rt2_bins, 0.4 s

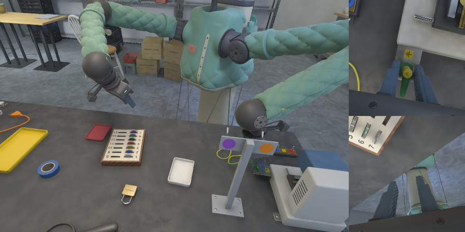R 725 163 138, -49 -7 -87, 15 -99 0, 31. L 534 649 55, -24 29 -93, 77 64 0, 24. Camera 1054 768 560, -56 -59 -58, -74 67 4

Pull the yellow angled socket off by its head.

0 128 128 128 128 128 128 184 129 128 132 128 128 128 255
